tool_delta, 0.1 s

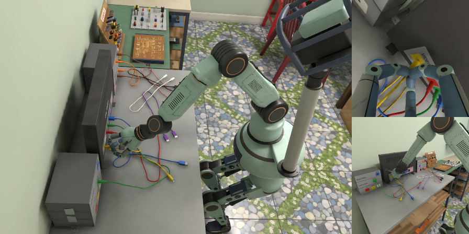R -167 1048 788, -75 67 3, -31 -38 87, 1, tips 0 -10 133, 5 2 130, -8 6 134. Base. Camera 1123, 7 73 68, 100 -9 0

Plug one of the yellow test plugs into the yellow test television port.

R507503508497504500499t500514490i487493489m518489483 B500500500
